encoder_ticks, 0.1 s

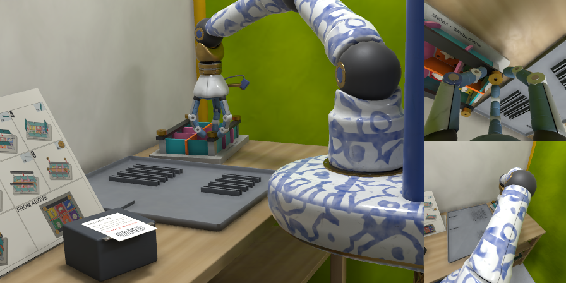R joints 54 61 37 63 -34 66 -121, 553 -344 883, 0 0 -100, -21 98 0, 36, tips 0 -26 147, 22 13 146, -22 13 147. Torso joints 537. Base. Camera -246 1245 1286, 44 -87 -24, -90 -44 -4
2657,2743,2467,2761,1656,2800,677,36,0,-26,147,22,13,146,-22,13,147,537,0,0,2048

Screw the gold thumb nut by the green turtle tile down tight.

2661,2747,2479,2758,1645,2807,605,36,0,-25,147,22,13,146,-22,13,147,537,0,0,2048
